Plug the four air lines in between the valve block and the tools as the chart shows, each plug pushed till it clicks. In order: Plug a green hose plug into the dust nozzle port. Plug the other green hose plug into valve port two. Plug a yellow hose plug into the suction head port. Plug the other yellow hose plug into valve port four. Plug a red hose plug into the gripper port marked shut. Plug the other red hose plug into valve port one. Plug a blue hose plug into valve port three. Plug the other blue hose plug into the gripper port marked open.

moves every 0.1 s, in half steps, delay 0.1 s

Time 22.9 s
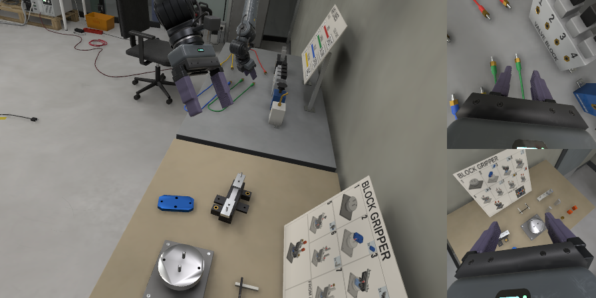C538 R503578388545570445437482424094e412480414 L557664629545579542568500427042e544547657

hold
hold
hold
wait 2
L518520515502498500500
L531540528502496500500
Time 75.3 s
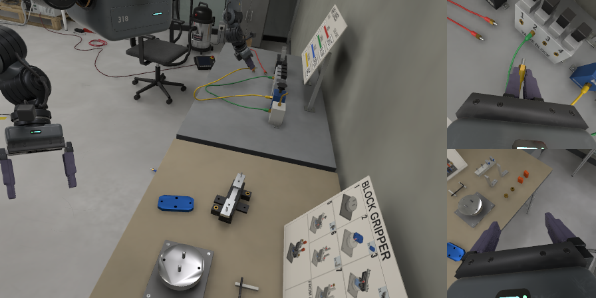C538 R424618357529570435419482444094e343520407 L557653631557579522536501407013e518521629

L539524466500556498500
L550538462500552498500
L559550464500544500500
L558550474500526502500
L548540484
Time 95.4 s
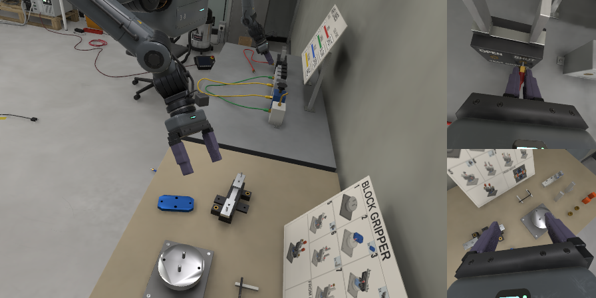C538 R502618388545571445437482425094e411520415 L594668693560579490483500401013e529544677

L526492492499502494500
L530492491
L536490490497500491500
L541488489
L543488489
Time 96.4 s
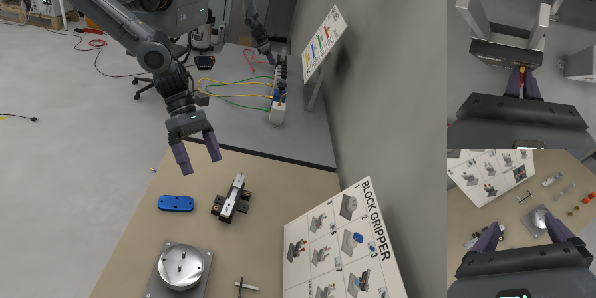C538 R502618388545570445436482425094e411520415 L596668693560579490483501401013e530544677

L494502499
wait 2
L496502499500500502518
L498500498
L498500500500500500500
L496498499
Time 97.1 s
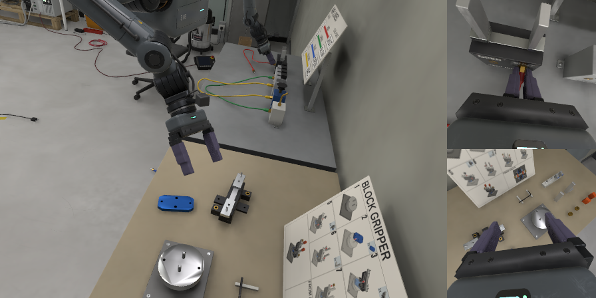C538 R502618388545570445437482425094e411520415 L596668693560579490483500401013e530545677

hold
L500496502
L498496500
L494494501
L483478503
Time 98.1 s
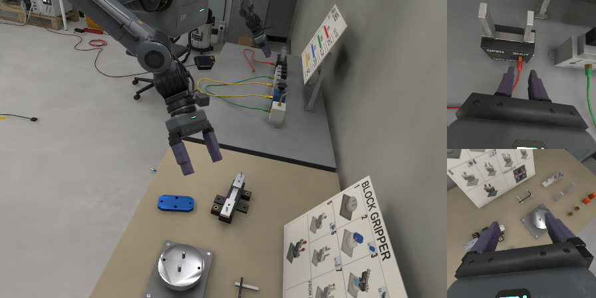C538 R502618388545570445437482425094e411520415 L586656694559579483472500404031e527533677

L467504494500554500500
L470504495500554500500
L470506495498554500500
L470506495498554500500
L468506496500554500500
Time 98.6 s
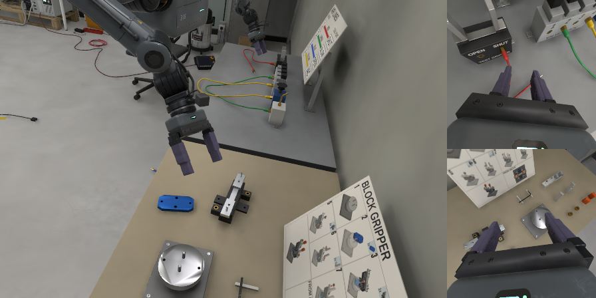C538 R502618388545570445437482425094e411520415 L577655693546579459433501426041e529541677

L468508496500552500500
L467516494500552500500
L468526488500548500500
L479538480500530502500
L492546478500512502500
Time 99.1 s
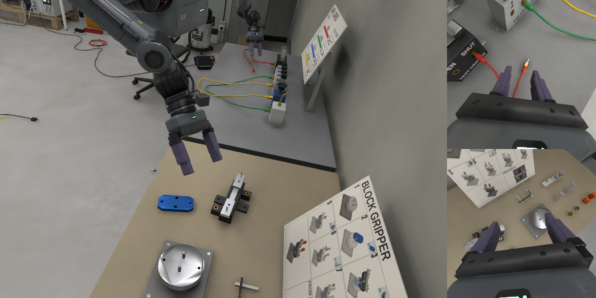C538 R502618388545570445437482425094e411520415 L567659691518579441404500472041e529553677

L499532484500504500500
hold
hold
hold
L505520485500500500496
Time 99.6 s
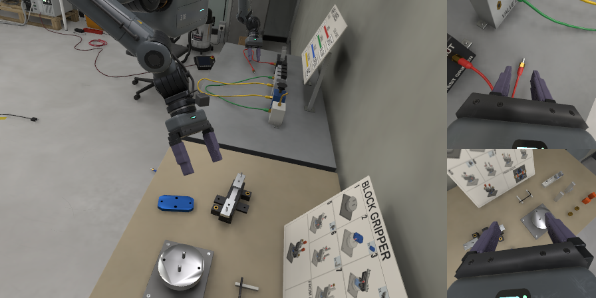C538 R502618388545570445437482425094e411520415 L566666688514579440403500478041e530556677

L507540471500502500500
L507548473
L504542487
L501532496
L500524500
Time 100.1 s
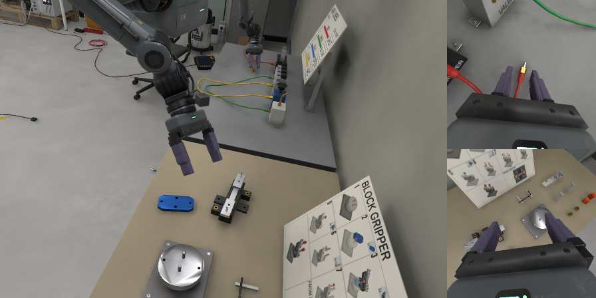C538 R502618388545570445437482425094e411520415 L568675683513579440402500479037e530561676

L500514500
hold
hold
L500500502500500500463
L500500500
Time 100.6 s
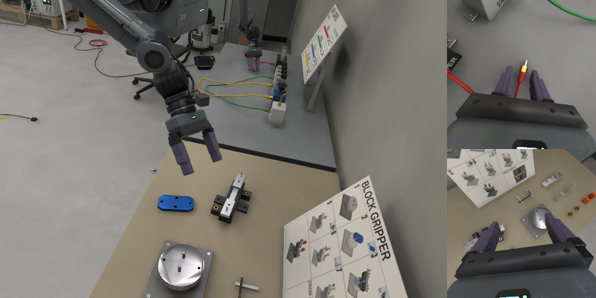C538 R502618388545570445437482425094e411520415 L567678683513579440402500478037e530565676

hold
hold
hold
hold
hold
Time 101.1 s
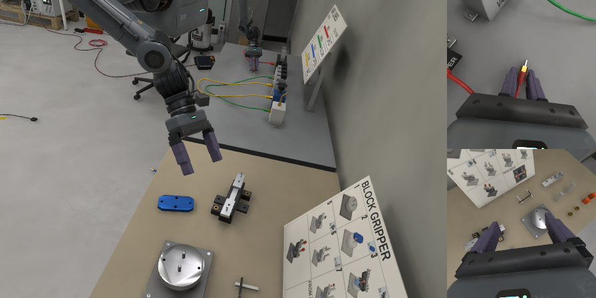C538 R502618388545570445437482425094e411520415 L567678683513579440402500478016e530565675

hold
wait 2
L500468502
L500434498500496500500
L506414489500482500500
L509410471500466500500e482378509
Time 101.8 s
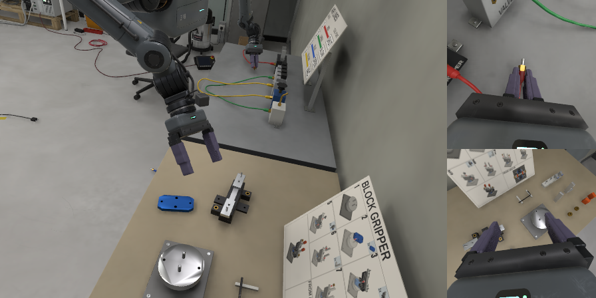C538 R502618388545570445437482425094e411520415 L568671683514579440403500477013e530556677

L509426461500454500500e475388502
L509448459498448500500e474416497
L511468461498446500500e476442498
L513480464500446500500
L513494464500446500500
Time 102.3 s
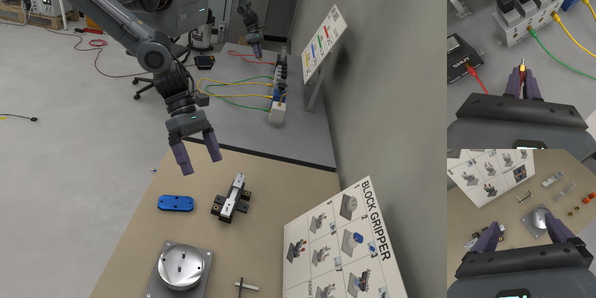C538 R502618388545570445437482425094e411520415 L570654674536579450418500442013e524529677

L510504465500446500500
L508514465500444500500
L513526464500446500500
L524542460500452500500
L536554460500458500500
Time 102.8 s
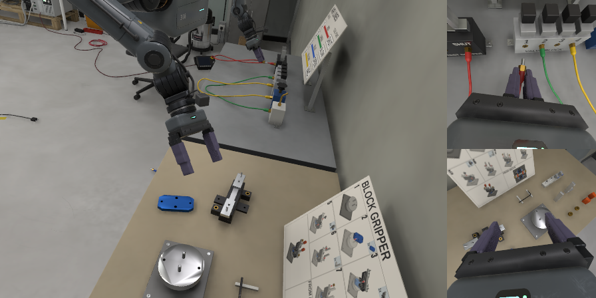C538 R502618388545570445437482425094e411520415 L574656663557579477463500407013e522527677

L542552469500474500500
L540542483
L523524494
hold
hold
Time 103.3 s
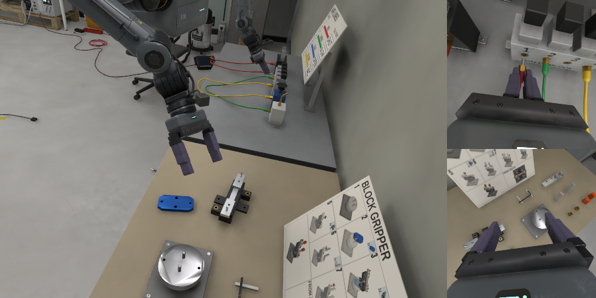C538 R502618388545570445437482425094e411520415 L583668656560579489483500401013e527540678

hold
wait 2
L504500499
L511498498
L515498497
L515500497
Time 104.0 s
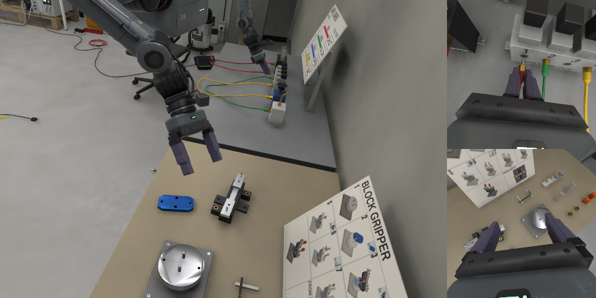C538 R502618388545570445437482425094e411520415 L584668656560579489483500402013e527540678

L515500497
L515498497
L517496497
L523496496
L527494495499500496500
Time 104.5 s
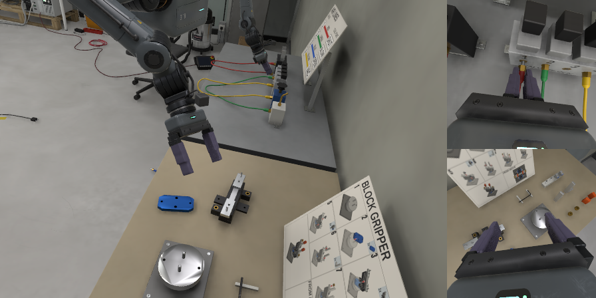C538 R502618388545571445437482425094e411520415 L586668655560580489483500402013e527540678

L525492494499500494500
L532490494
L536490492497498491500
L542488491
L544488492498500489500
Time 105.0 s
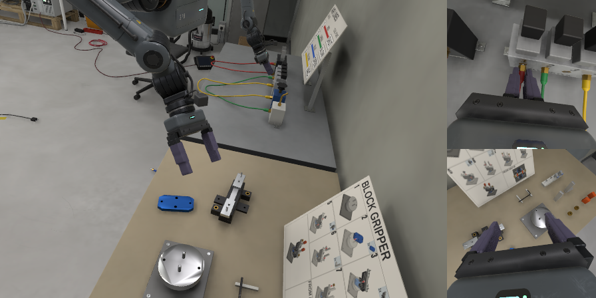C538 R501618388545571445437482425094e411520415 L588668655559580489483500401013e527540678

L525490494499500494500
L513496498499500496500
L502498500500500498500
L496500501500500500500
L494502501
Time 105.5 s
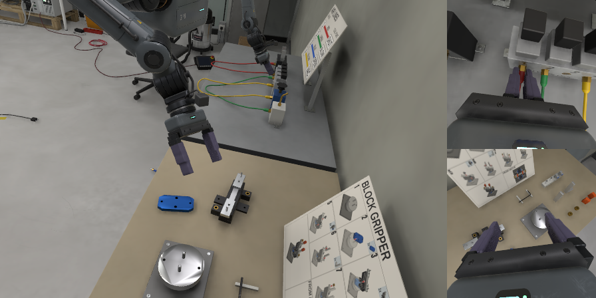C538 R502618388545570445436482425094e411519415 L589668655559580490483500402013e528541678

hold
hold
L498500500502500502518
L500500500500500500500
L500498500
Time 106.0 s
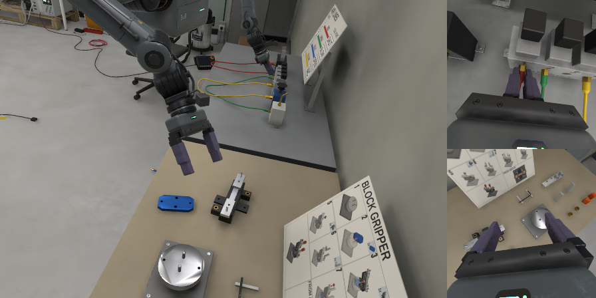C538 R502618388545570445436482425094e411520415 L589668655560580489483500402013e528541678

L498498500
L498496500
hold
L498498502
L496494501
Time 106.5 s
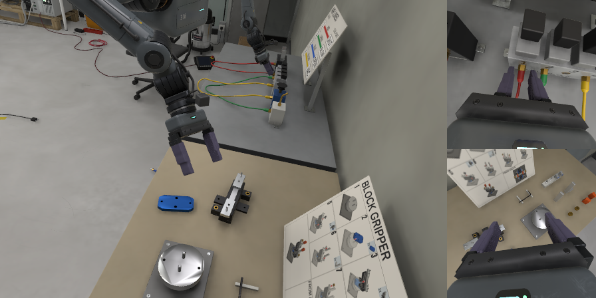C538 R502618388545570445437482425094e411520415 L589667655560580489483500401031e527540678

L483478503
L470460507
L452444509e465438502
L437434511e460426497
L426434513
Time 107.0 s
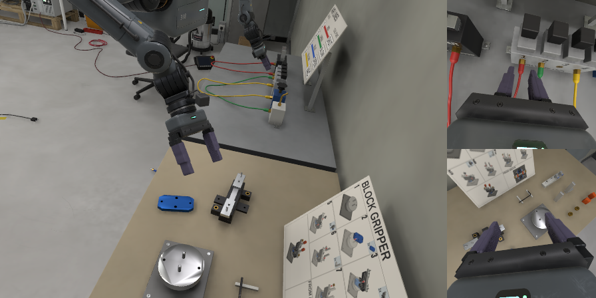C538 R502618388545570445437482425094e411520415 L582659656560580490483500401031e523531678

L418440514
L421442512
L426440513
L441446510
L458458507
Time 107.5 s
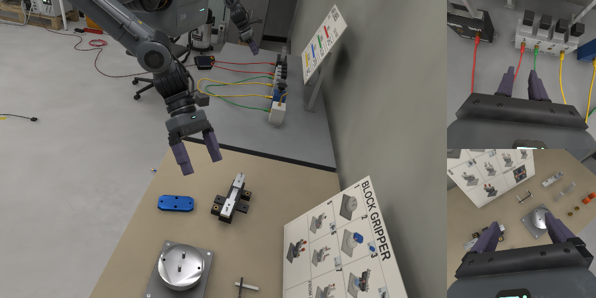C538 R502618388545570445437482425094e411520415 L561641660560580490483500401031e514511674

L477478504
hold
hold
hold
B497499500
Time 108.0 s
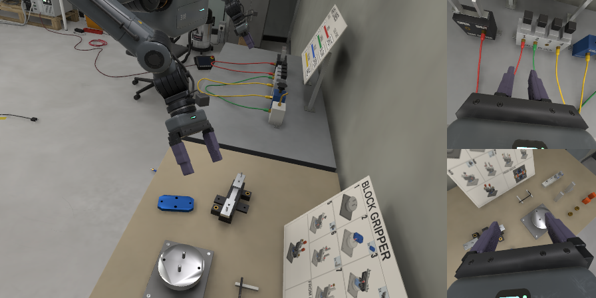C538 R502618388545570445437482425094e411520415 L555635661560580490483500401031e511505671

B490497499
B479494498
B468490497
B458487496
B450486495
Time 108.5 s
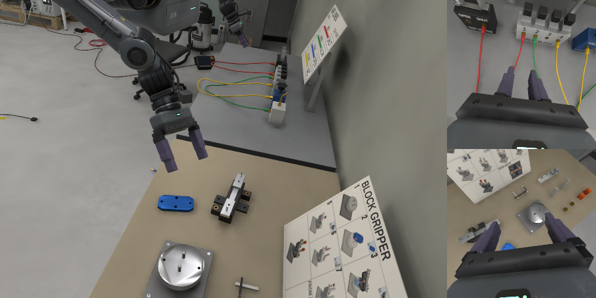C538 R490618389544570445436482425094e402520416 L545635662560580489482500402031e503505672

B444485494
B441483494
B439482494
B438482494
B441483494
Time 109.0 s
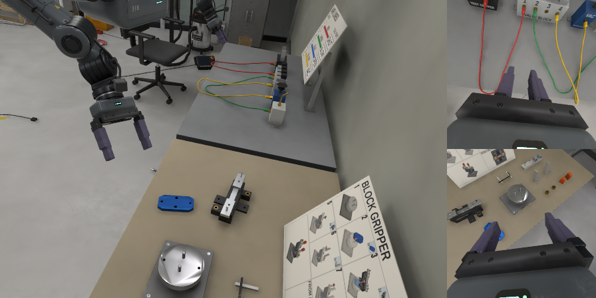C538 R457618393543570444434482427094e367520423 L518636665559580488480500402031e474505676

B445484494
B451486495
B459488496
B468491497
B478494498
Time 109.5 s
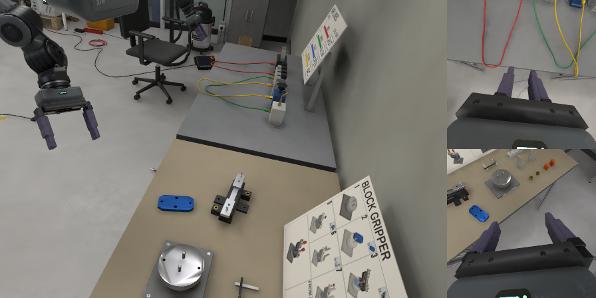C538 R421618398542571443433482428094e334520430 L488636669559580487478500402031e447505681

B489497499
hold
hold
hold
hold
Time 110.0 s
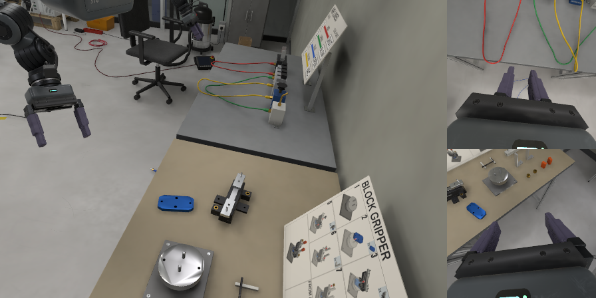C538 R418618399542570443433482428094e328520431 L485635669559579486478500403031e441505682

hold
hold
L489530506490488510507
L477564512482476521500
L471580513479468529500
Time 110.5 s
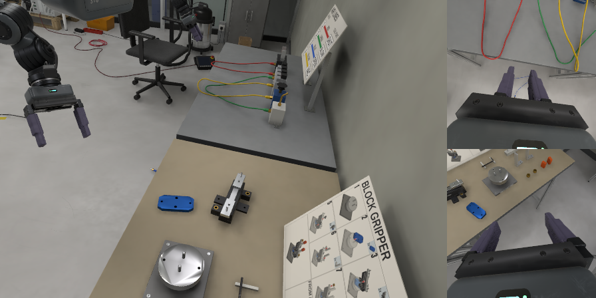C538 R417618399542570443433482428094e328520431 L482640670555582486484494401031e442507682

L469586513478462531500
L467588514480460531500
L465588512482458531500
L463586512484456532500
L464584510486456532500
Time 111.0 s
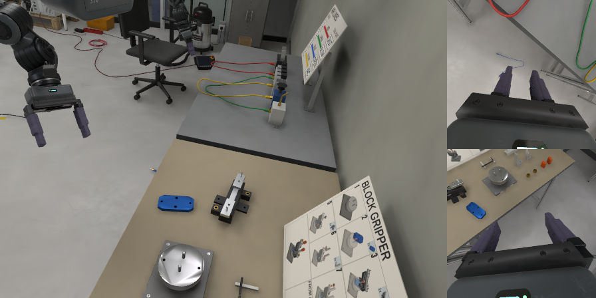C538 R417618399542570443433482428094e328520431 L474664674536592485525475406038e449523687

L464582510490456531500
L464580508493454529500
L462578505495452530500
L463576503499452528500
L465574502501452527500
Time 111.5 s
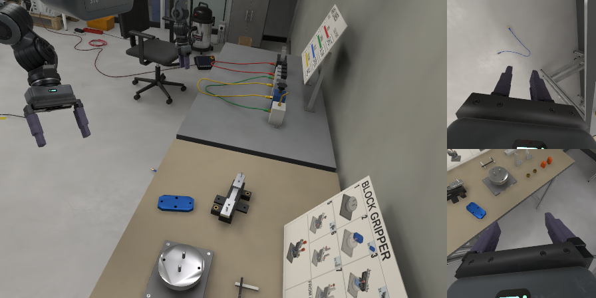C538 R417618399542570443433482428094e328520431 L463687676514598488569482430038e456541688

L464572499503452527500
L464570499506452525500
L464568497508452524500
L464566496510450522500
L465564492512450523500
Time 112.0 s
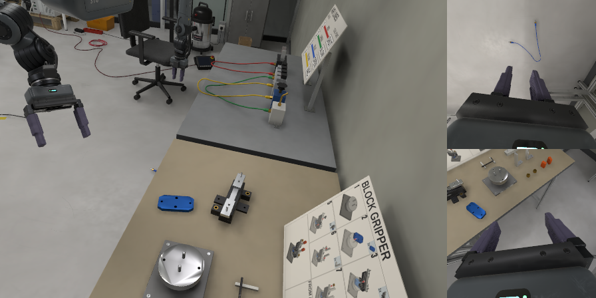C538 R417618399542570443433482428094e328520431 L453707676494600494595504469038e461560685

L465560490514452521500
L465556490519452520500
L466554488521450518500e512564468
L464552483521450516500
L467548482524452514500
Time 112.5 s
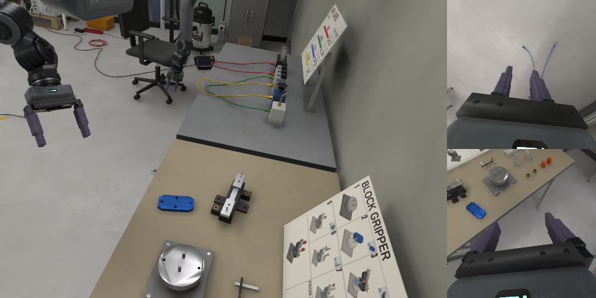C538 R417618399542570443433482428094e328520431 L444722673478597502597522513038e464579678

L465546481526454513500
L467542478526454511500
L466540475528454511500
L468536474531454510500
L467532472531456506500
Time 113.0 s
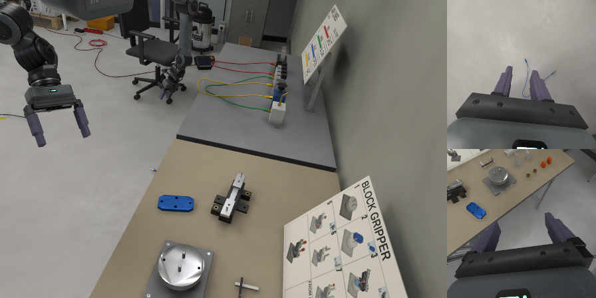C538 R417618399542570443433482428094e328520431 L434735666462591512574523563038e464595668

L467528472531456506500
L469526470532458504500
L472520473528466503500
L478514478522474502500
L490506490514486501500
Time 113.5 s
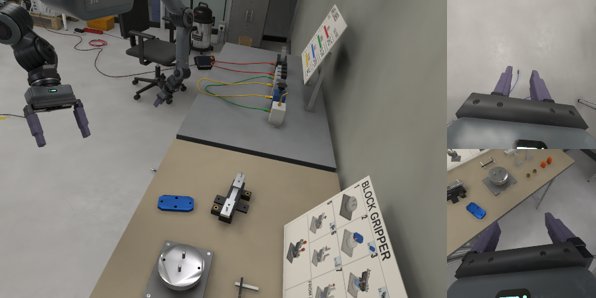C538 R417618399542570443433482428094e328520431 L426742659452585521544503590038e459609658

hold
L502500500
Le507500495
hold
hold
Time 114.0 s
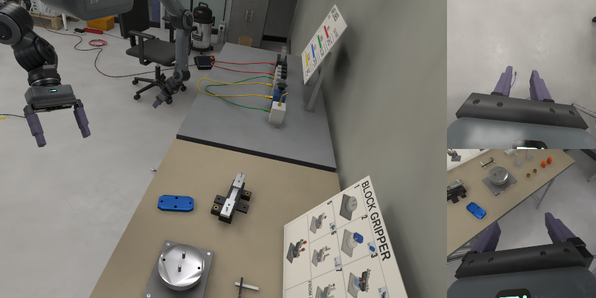C538 R417618399542570443433482428094e328520431 L425743658451584523541499591038e459611655

hold
R500504500 L500502502
R500510500e500510500 L500508500e500508500
R500516500e500516500 L500516500e500516502
R500522500e500522502 L500522500e502524502
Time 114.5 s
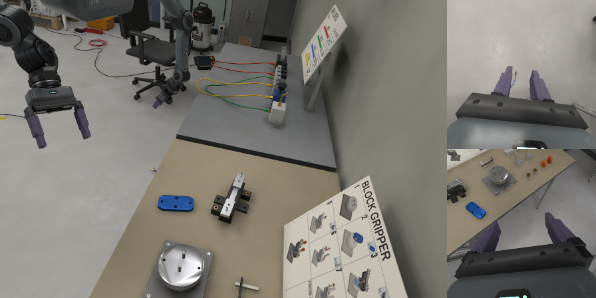C538 R417619399542570443433482428094e328521431 L425744658451584523541499591038e459612655

R500526500e500528502 L500528502e502528500
R500534500e500534500 L500534500e500534500
R500540500e500538500 L500540500e498540500
R500546500e500544498 L498546500e498546498
R500550500e500548498 L500550500e497550493
